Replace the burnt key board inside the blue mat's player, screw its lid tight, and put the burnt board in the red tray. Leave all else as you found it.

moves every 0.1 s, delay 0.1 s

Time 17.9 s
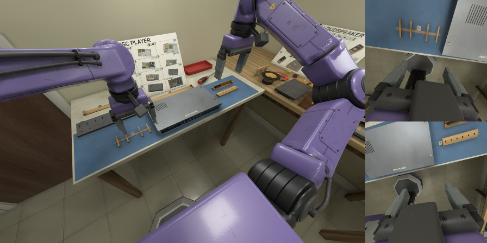C550 R546562364500600500588500547094e601546314 L463586320500600500588500547094e429512245 E471550

hold
R500498500 L500498500
R500492500e500492500 L500492500e500492500
R500484500e500484500 L500484500e500484500
R500474500e500475500 L500474500e500476500
R500466499e499468499 L500467499e500471499
R500464499e498466499 L500465499e501469499
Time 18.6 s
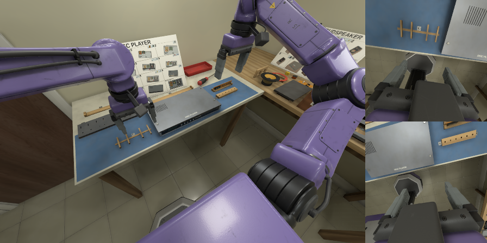C550 R546562364500600500588500547094e601546314 L463585320500600500588500547094e429512245 E471550

R500466500e499467500 L500466500e501469499
R500468500e499469500 L500468500e501469500
R500470500e500470500 L500470500e500470500
R500470500e500470500 L500470500e500470500
R500471500e500471500 L500471500e500470500
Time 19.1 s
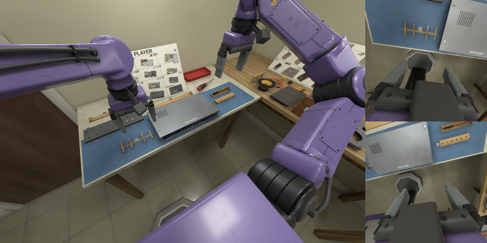C550 R546561364500600500588500547094e600545314 L463584320500600500588500547094e429512245 E471550

R500470500e500470500 L500470499e500470500
R500472500e501471500 L500472500e500470500
R500476500e502474501 L500476500e499471501
R500484499e502482501 L500484500e499479502
hold
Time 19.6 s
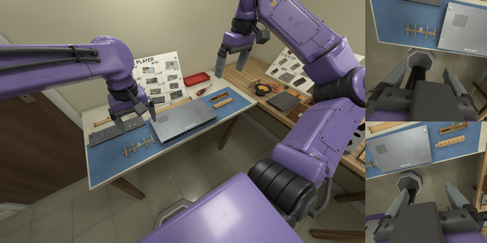C550 R546561364500600500588500547094e600545314 L463585320500600500588500547094e429512245 E471550

hold
hold
R499499500
hold
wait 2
L497499499
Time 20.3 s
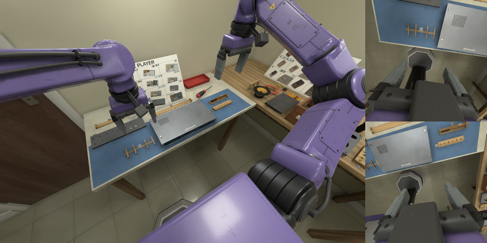C550 R546562364500600500588500547094e601546314 L463586320500600500588500547094e429512245 E471550

L490498498500501500500
L477496494500503501500
L462495489500506502500
L446494482500508503500e466499476
L433495475500511503500e456501468
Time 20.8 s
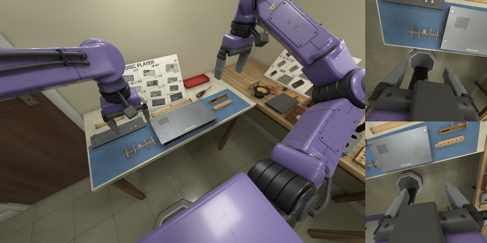C550 R546562364500600500588500547094e601546314 L456585318499600500590501544094e426512243 E471550

L424498467499513503500e448505460
L420502459498516503500e444510454
L421509452498518502500e442517448
L426515447497521501500e443524445
L435521444497522500500e446531443
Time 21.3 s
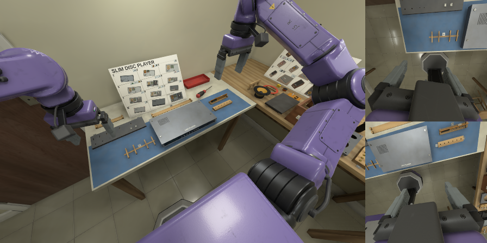C550 R546562364500600500588500547094e601546314 L431585307496600500596504529094e407514228 E471550

L445526444497524499500e450536444
L457529447498524498500e456540447
L469529453499523498500e463541453
L479528460499522498500
L487524468500519498500
